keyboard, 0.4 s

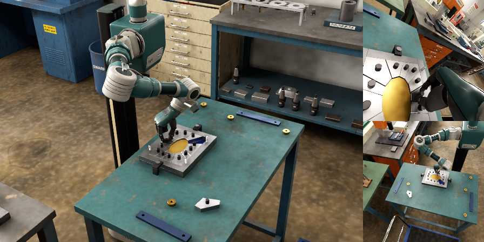R -86 948 1369, -2 100 0, -92 -2 -38, 2, tips 15 34 124, 16 56 126, 7 45 62, -10 42 56, -22 42 51. Base. Camera 993, -1 53 85, 100 3 0

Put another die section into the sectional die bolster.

> d1 r18 s2 z4 thumb -1 -10 2 index -1 11 3
